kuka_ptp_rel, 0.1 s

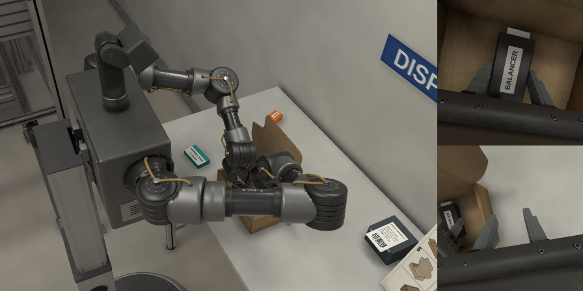R joints 95 32 -117 127 -67 -34 0, 483 -219 1027, 40 2 -91, 3 -100 0, 43. L joints 79 -10 -120 88 -67 -35 13, 487 -22 902, 43 2 -90, 4 -100 0, 57. Torso joints 884. Base. Camera -132 -946 2260, 32 63 -71, 91 -42 4

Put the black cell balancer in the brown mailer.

R: PTP_REL {A1 0.01, A2 -0.10, A3 0.00, A4 -0.03, A5 -0.05, A6 0.03, A7 0.09}
L: PTP_REL {A1 0.02, A2 0.10, A3 0.00, A4 0.14, A5 0.04, A6 -0.03, A7 0.02}
L: GRIP(72.0)
